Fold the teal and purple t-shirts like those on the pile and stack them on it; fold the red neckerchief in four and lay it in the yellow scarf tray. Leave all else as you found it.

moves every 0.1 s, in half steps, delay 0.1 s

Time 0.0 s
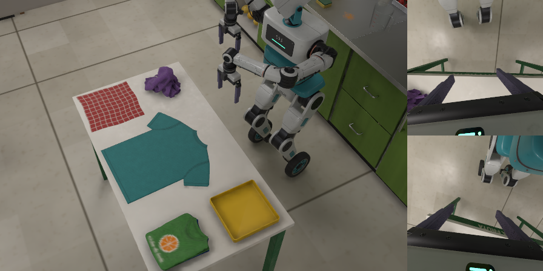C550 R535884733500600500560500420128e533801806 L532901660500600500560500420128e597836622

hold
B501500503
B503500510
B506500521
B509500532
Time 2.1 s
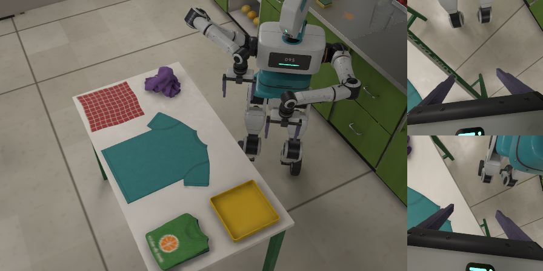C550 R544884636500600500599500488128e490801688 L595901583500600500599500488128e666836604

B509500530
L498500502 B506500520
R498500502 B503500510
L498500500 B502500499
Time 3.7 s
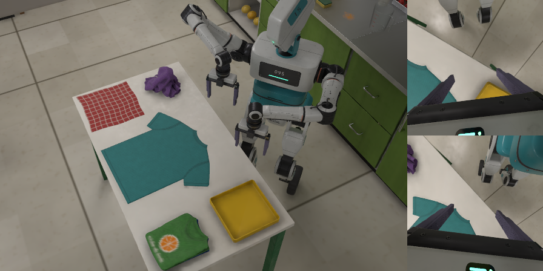C550 R521884634500600500590500457128e485801696 L552901568500600500590500457128e631836566

B533497420
B533497420
B533497421
B532498424
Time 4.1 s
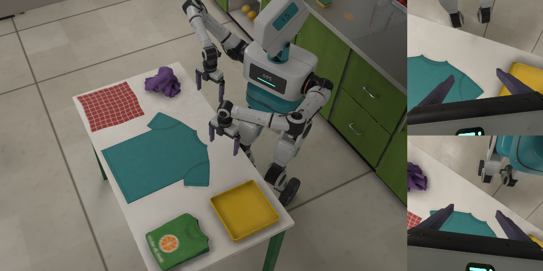C550 R506884643500600500577500436128e487801713 L520901572500600500577500436128e596836551

B530498428
B528498432
B526499437
B524499444
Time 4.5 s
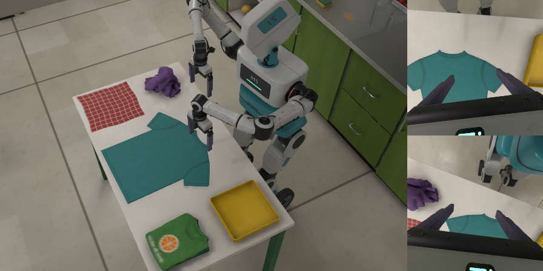C550 R495884655500600500561500421128e491801727 L493901581500600500561500421128e562836545

B521499451
B518499458
R500500500 B514500466
L502500498 B510500475
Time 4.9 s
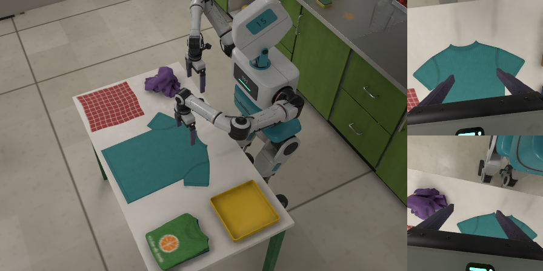C550 R489884663500600500549500413128e496801736 L476901591500600500549500413128e537836545

B506500485
R500500498 B503500494
hold
hold
